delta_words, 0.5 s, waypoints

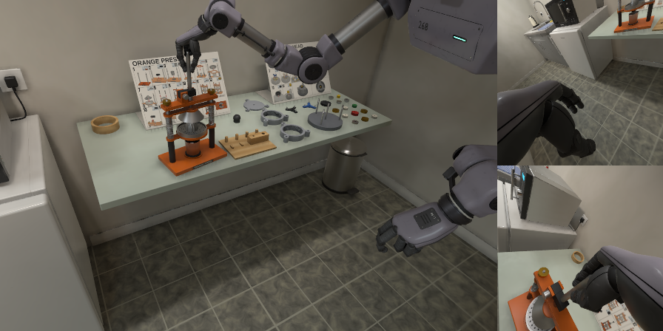R -178 341 1008, -4 100 -3, -94 -3 35, 6, tips 15 33 124, 21 54 126, 5 53 125, -12 43 56, -28 40 51. L 375 531 469, 11 98 17, 99 -12 8, 59, tips 15 -9 124, 24 -84 125, 5 -84 126, -11 -40 66, -27 -37 60. Base. Camera 1479, 3 58 81, 100 -6 0

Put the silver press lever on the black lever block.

R right 1 down 2 away 1 tipaway 1 cw 56 tipright 1 close 6t503517495i499488495m500496498r500500500l500500500 L right 0 tipaway 0 open 1t500500500i500500500m500500500r500499498l500500499 B500500500
